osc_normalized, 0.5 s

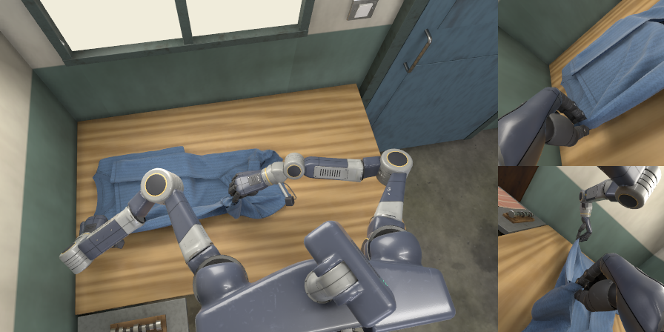R 375 131 140, -3 42 -91, -6 90 42, 0, tips 13 44 124, 22 54 127, 3 46 124, -12 47 122, -28 48 109. L 341 575 100, -1 0 -100, -100 0 1, 0, tips 14 -41 125, 19 -55 126, 4 -56 126, -12 -48 122, -28 -50 109. Base. Camera 0 174 1314, 38 -8 -92, -17 -98 2

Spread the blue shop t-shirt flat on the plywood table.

[-0.405, 0.070, -0.049, 0.076, 0.012, 0.215, 1.00, 0.000, 0.000, 0.000, 0.000, 0.000, 0.000, 0.000, 0.000, 0.000, 0.000, 0.000, 0.000, 0.000, 0.000, 0.000, -0.214, -0.017, -0.080, 0.000, 0.000, 0.000, 1.00, 0.000, 0.000, 0.000, 0.000, 0.000, 0.000, 0.000, 0.000, 0.000, 0.000, 0.000, 0.000, 0.000, 0.000, 0.000, 0.000, 0.000, 0.000]
